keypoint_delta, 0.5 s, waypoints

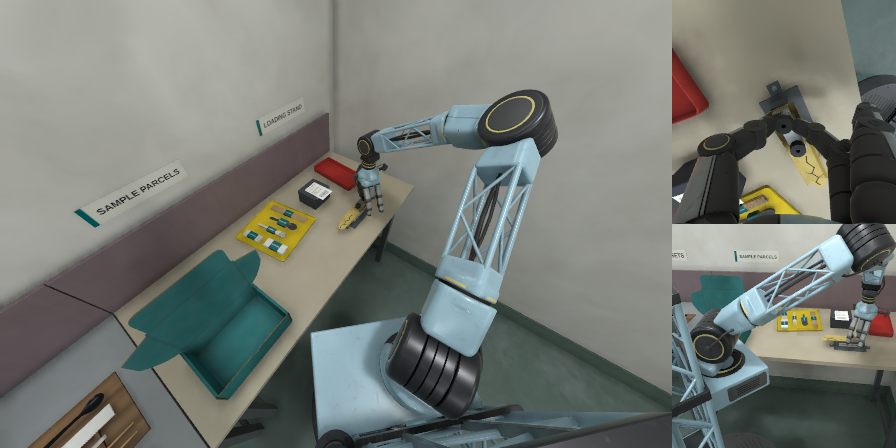R 134 737 774, 0 100 0, 43 0 -90, 19, tips 0 -23 175, 30 102 174, 0 20 178, -30 95 176. Camera 819, 0 77 64, 100 0 0

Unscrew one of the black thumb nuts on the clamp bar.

R500494500521500508480500492t500498500i500501500m500502500r500501500
